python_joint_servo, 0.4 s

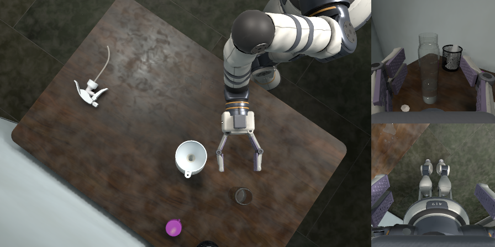R joints 156 9 92 85 -43 -101 82, 281 17 343, 0 0 -100, 0 -100 0, 120. L joints 150 1 -12 135 73 81 6, 310 498 177, 14 99 -4, 99 -14 0, 84. Torso joints 401. Camera 464 515 1252, -3 -14 -99, -99 16 0
right.servo_j([2.730, 0.157, 1.608, 1.490, -0.745, -1.770, 1.438])
right.gripper.move(0.120)
left.servo_j([2.611, 0.011, -0.204, 2.359, 1.269, 1.411, 0.101])
left.gripper.move(0.084)
torso.move(0.401)

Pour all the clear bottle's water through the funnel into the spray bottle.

right.servo_j([2.730, 0.156, 1.607, 1.488, -0.745, -1.771, 1.437])
left.servo_j([2.563, 0.052, -0.260, 2.342, 1.204, 1.401, 0.144])
